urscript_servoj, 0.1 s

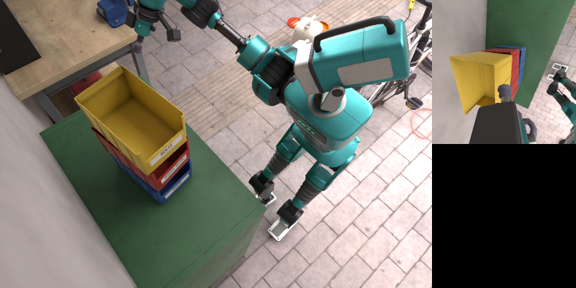R joints 166 63 -96 74 -87 112 -102, 400 -376 410, 45 -8 -89, -84 -38 -39, 40. Torso joints 432. Camera 620 198 963, -32 -38 -87, -77 64 0
servoj([2.9013, 1.0935, -1.6758, 1.2948, -1.5264, 1.9627, -1.7783])
rq_move(0)
set_torso([0.432])

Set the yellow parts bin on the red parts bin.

halt
